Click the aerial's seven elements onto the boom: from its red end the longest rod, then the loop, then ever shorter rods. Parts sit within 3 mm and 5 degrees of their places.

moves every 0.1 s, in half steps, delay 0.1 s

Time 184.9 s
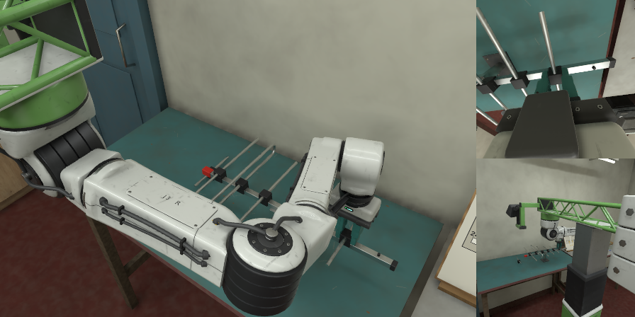C541 R550688388500600500579500438025e499612320

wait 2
R500512500
R498520499
R498520499
hold
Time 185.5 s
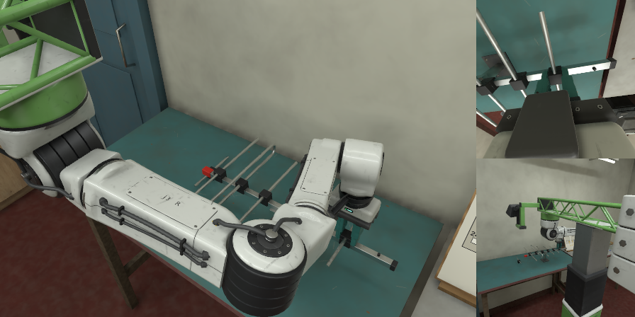C541 R550689388500600500579500438025e499612320

R497504501e503496503
R497494501e502488501
R498490499
hold
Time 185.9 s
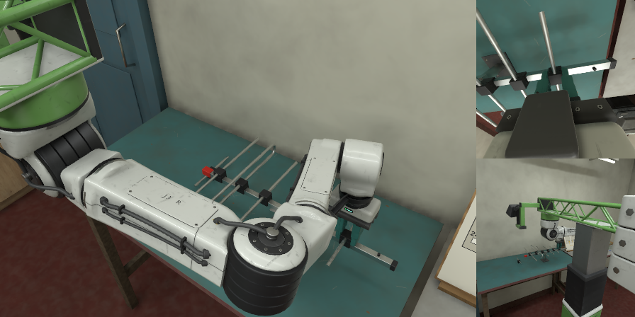C541 R550689388500600500579500438025e499611320

hold
R498490499499502502525
hold
hold
R497490501500500500500
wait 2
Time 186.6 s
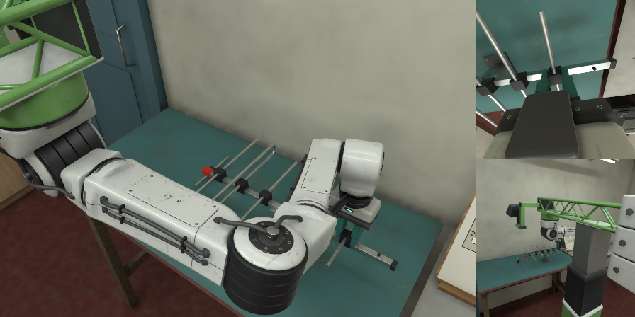C541 R550688388500600500579500438030e500611320

hold
hold
hold
hold
R497472503
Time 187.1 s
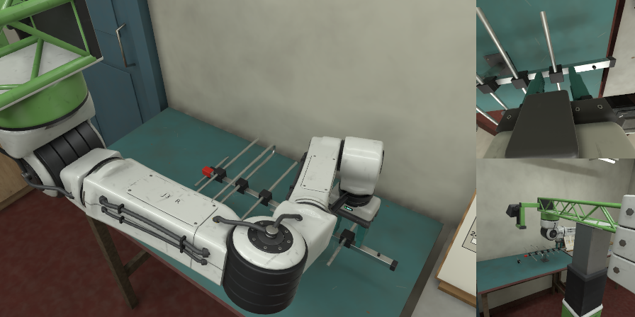C541 R550687388500600500579500438050e500611320

R489446513
R462446537
R439462564e514478520
R425476578e517486528
